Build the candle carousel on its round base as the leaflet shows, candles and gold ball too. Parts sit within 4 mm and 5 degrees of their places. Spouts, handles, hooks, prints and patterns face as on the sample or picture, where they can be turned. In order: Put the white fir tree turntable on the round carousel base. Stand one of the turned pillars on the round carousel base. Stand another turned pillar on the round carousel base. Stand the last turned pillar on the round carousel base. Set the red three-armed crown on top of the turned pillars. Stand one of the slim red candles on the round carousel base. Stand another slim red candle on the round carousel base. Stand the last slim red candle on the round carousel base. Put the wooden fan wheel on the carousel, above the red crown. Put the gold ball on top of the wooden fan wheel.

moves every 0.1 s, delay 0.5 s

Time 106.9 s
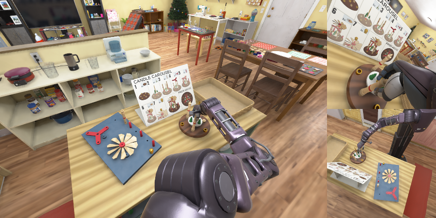C543 R547640382500600500493500600022t512523604i520556605m504558605r492535549l482534545e569600295 E434542

R499492499
R499486499
R499482499
R498482499
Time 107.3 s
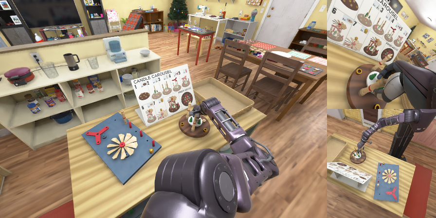C543 R547640382500600500493500600024t512521605i520557605m505557605r492534554l482533549e569600295 E434542

R498485499
R498490500
R499495500
hold
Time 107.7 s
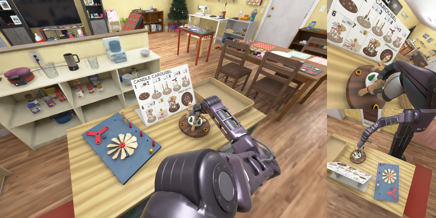C543 R547635382500600501493499600024t512521605i520557605m505557605r492534555l482533550e570598295 E434542

R499499499
hold
hold
R494496500t500498500i500502500m500502500
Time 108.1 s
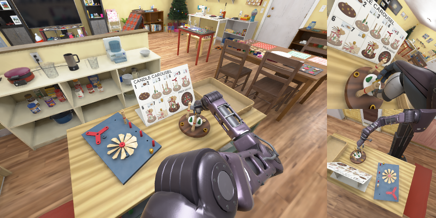C543 R547631382500600501493499600024t512521605i520557605m505557605r492534555l482533550e571597296 E434542

R488493501500499500500t500490500i500510500m500510500
R477492503500498500500
R469493504499497499500
R459494506500497500500
R452496507500496500500
R447497508500495500500e486490530
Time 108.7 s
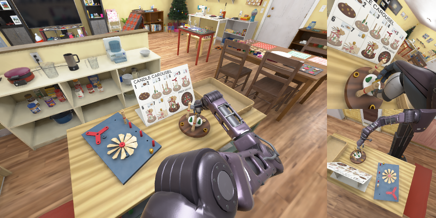C543 R546630382500600501493499600026t512520605i520559605m505559605r492534555l482533550e571596297 E434542

R445498509500495500500e487483533
R444499508500494500500e483485532
R444500508500494500500e477490531
R444500508500494500500e474490531
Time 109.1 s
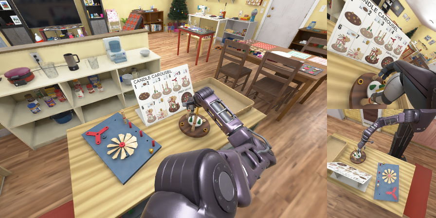C543 R533628384500600500489500599043t512511605i520567605m505567605r492534555l482533550e566596304 E434542

R444501508500494501500e472488531
R443501508500494501500
R444501508500494500500
R445502508500494500500e463486526
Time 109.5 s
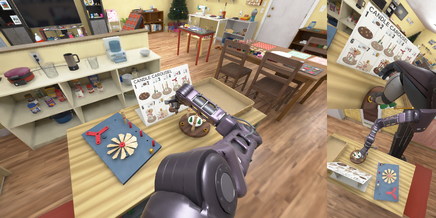C543 R511627388501600500482500598044t512511605i520567605m505567605r492534555l482533550e559591317 E434542

R446503508500494501500e459494521
R446503508500494501500e455506515
R445504508501494501500
R444505508501494501500
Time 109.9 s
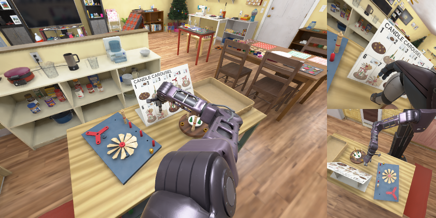C543 R486628392501600500473500596044t512511605i520567605m505567605r492534555l482533550e547584329 E434542

R444506507500495501500
R450506505500495500500
R459506503500496500500
R470506501
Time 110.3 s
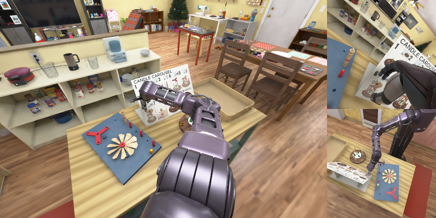C543 R468629395501600500466501594044t512511605i520567605m505567605r492534555l482533550e530585336 E434542

R478506500501498501500
R486505499
R492504499
R497503499
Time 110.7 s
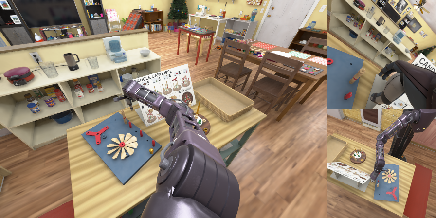C543 R446632399501600500460501592044t512511605i520567605m505567605r492534555l482533550e509591336 E434542

R499502498
hold
hold
R500499499
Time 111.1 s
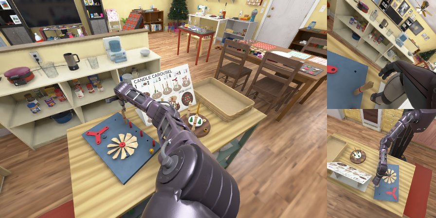C543 R440634399500600500458500591044t512511605i520567605m505567605r492534555l482533550e502591335 E434542

hold
hold
hold
hold
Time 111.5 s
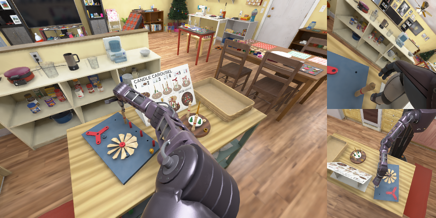C543 R439635399500600500458500591044t512511605i520567605m505567605r492534555l482533550e501592334 E434542

hold
R502499498
hold
R502499498
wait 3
R499506497t500512500i500489500m500490500
R498513496t500513500i500488500m500488500
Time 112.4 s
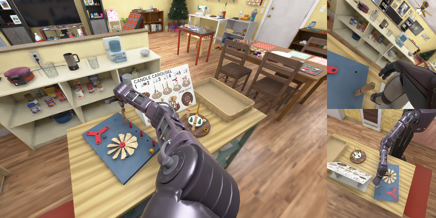C543 R439635399500600500458500591044t512511605i520567605m505567605r492534555l482533550e502592334 E434542

R497518495t500513500i500488500m500488500
R497517496
R497513497t501505498i499497499m500498499l500500499
R498508498t500504500i500495500m500496500l501500500
Rt500503499i500499500m500499500l501500500
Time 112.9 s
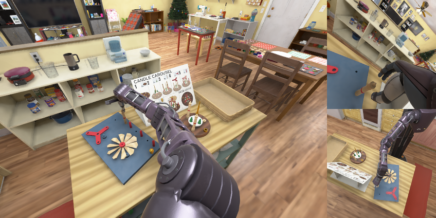C543 R439637399500600500458500591027t512520605i520559605m505559605r492534555l482533550e501593334 E434542

Rt501507498i500497499m500497499r500500498l500500499
Rt501508498i499497499l500500498
R500500499t501508498i499496499m500496499r500500497l500500498
Ri499495499l500500498
